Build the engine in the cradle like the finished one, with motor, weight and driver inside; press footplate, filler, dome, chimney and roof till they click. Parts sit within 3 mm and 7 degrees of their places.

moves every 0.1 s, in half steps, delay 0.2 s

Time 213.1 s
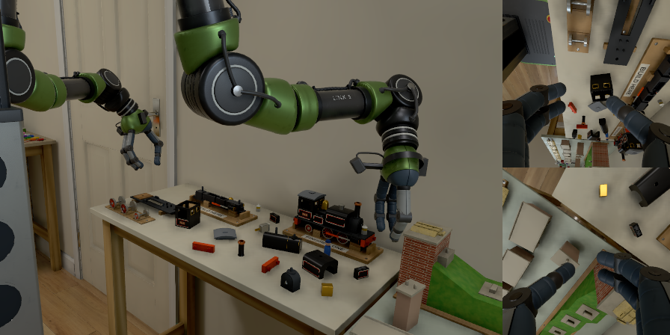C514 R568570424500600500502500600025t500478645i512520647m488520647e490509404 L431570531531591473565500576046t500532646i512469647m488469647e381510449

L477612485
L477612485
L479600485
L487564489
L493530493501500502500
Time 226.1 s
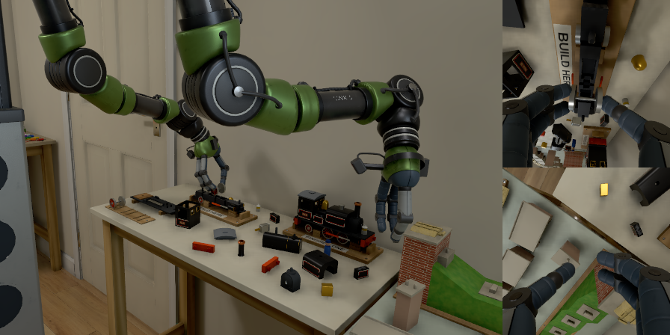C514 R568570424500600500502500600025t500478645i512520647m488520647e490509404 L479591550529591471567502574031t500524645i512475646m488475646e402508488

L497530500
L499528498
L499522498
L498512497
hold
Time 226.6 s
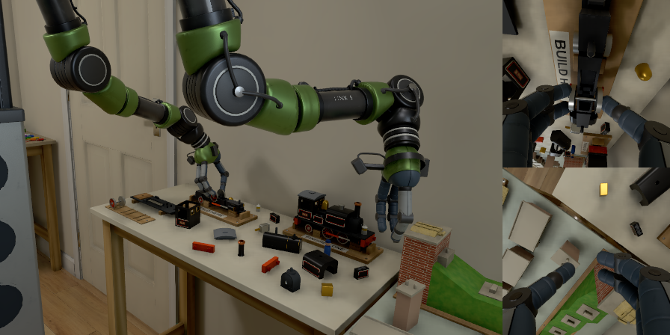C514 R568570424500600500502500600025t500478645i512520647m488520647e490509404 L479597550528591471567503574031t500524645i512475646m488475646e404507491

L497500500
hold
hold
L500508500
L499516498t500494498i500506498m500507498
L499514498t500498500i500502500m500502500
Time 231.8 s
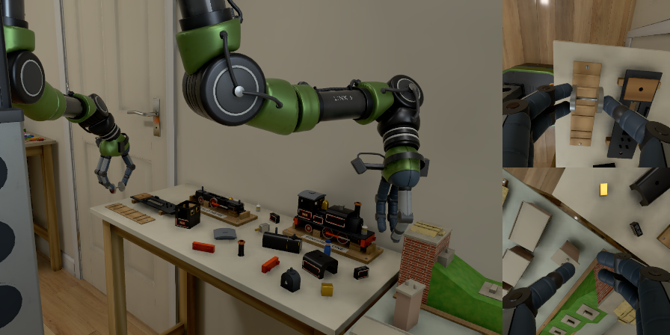C514 R568570424500600500502500600025t500478645i512520647m488520647e490509404 L404592548499600500569501572031t500525645i512476646m488477646e384511453

L529488496498580511500
L532488497500582510500
L531490495500582510500
L531490495503582510500
L530492493504580509500
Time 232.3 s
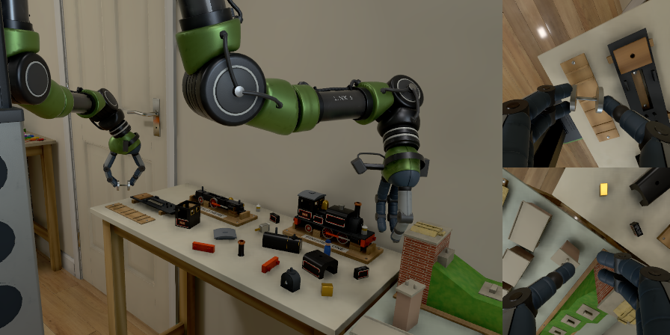C514 R568570424500600500502500600025t500478645i512520647m488520647e490509404 L410589547490599503597509521031t500525645i512476646m488477646e384512459

L531492495506580508500
L533494494506580508500
L533494494507582507500
L532494497509582509500
L532496497509582509500
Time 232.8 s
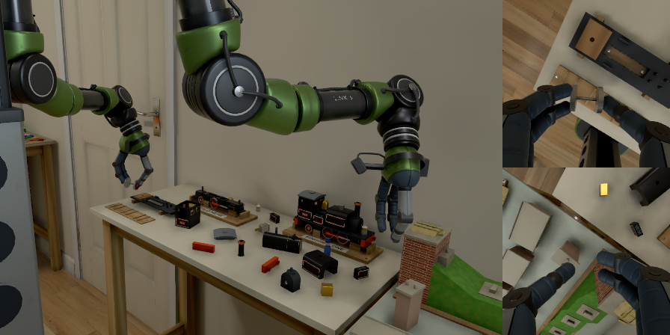C514 R568570424500600500502500600025t500478645i512520647m488520647e490509404 L416588546487598513593516467031t500525645i512476646m488477646e385512463

L534496495509580509500
L535496497507580507500
L536496499509580506500
L538496497508580504500
L539498496508582504500
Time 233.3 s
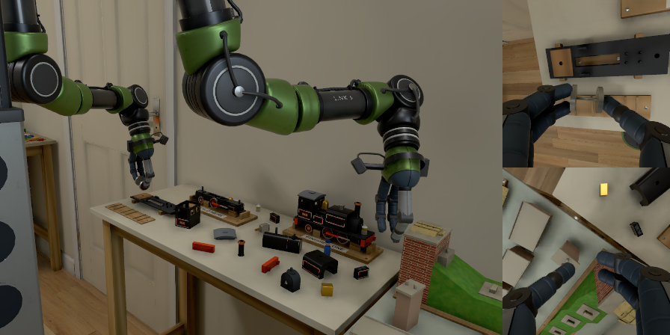C514 R568570424500600500502500600025t500478645i512520647m488520647e490509404 L424587546494596526555525421031t500525645i512476646m488477646e386512467

L539496496509582506500
L540496498509582506500
L540496498509580506500
L542498497508580504500
L542498497508582504500
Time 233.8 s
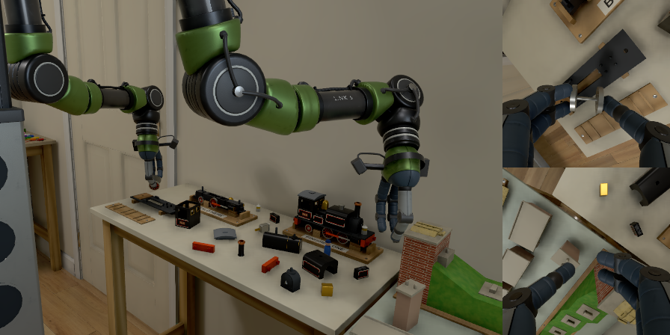C514 R568570424500600500502500600025t500478645i512520647m488520647e490509404 L434587546510594532492533406031t500525645i512476646m488477646e388512471

L542498497508582504500
L542498497509582506500
L542498497509582506500
L544498496506582505500
L544498496506582505500
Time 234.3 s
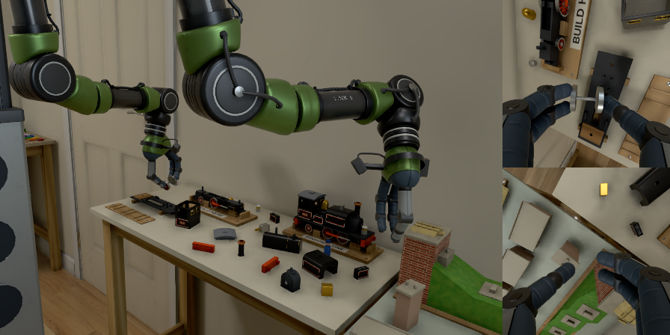C514 R568570424500600500502500600025t500478645i512520647m488520647e490509404 L445587545525593527437537431031t500525645i512476646m488477646e391511474

L543500494506582505500
L541500495507580507500
L541500495507580507500m500507499
L538500495507582507500
L538498495506582508500
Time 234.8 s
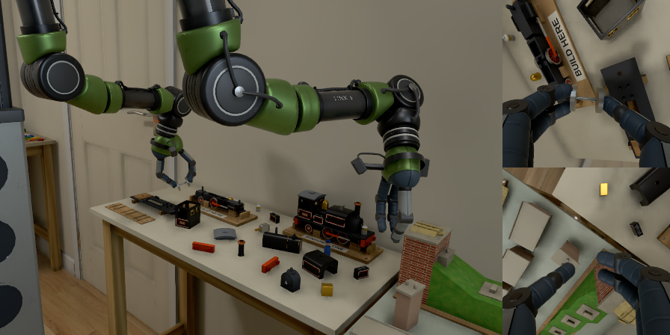C514 R568570424500600500502500600025t500478645i512520647m488520647e490509404 L454587544533593513408535483031t500525645i512476646m488477646e395511477

L538498495506582508500
L538498495506582508500
L536498496506582508500
L535500494506580508500
L534500495506580508500
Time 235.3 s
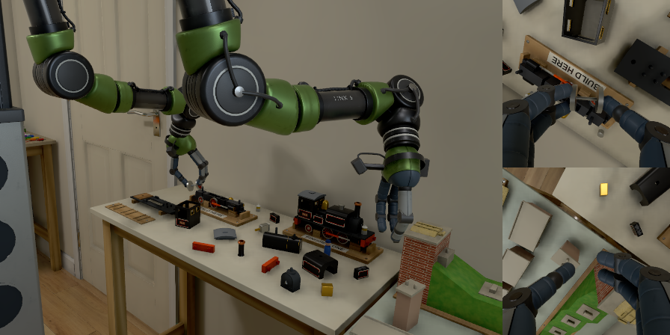C514 R568570424500600500502500600025t500478645i512520647m488520647e490509404 L463587543530595496414529543031t500525645i512476646m488476647e400510480

L535498497506580508500
L535498497509582509500
L536498499509582509500
L536500496509582509500
L536500499509580506500
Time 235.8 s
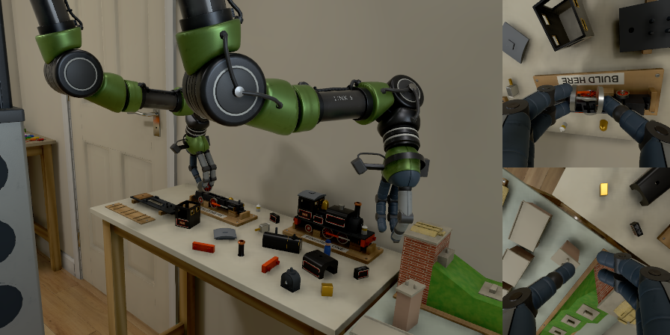C514 R568570424500600500502500600025t500478645i512520647m488520647e490509404 L470587542519597486449522583031t500525645i512476646m488476647e403509481

L535502497509580506500
L536502499511580505500
L536506496512582503500
L536508496514582502500
L536510496514580499500
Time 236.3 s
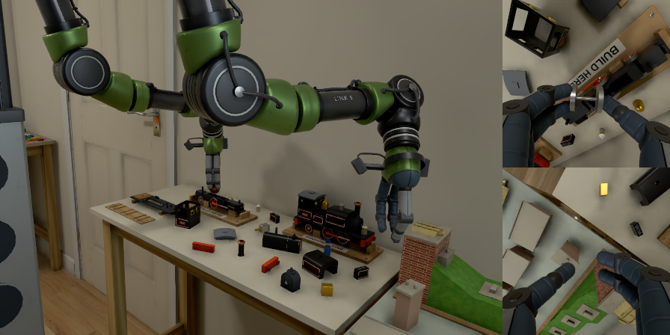C514 R568570424500600500502500600025t500478645i512520647m488520647e490509404 L479588542503599486513513598031t500525645i512476646m488476647e408508483

L535512497516580498500
L533512498518576497500
L522508499515552497500
L510504500508526497500
hold
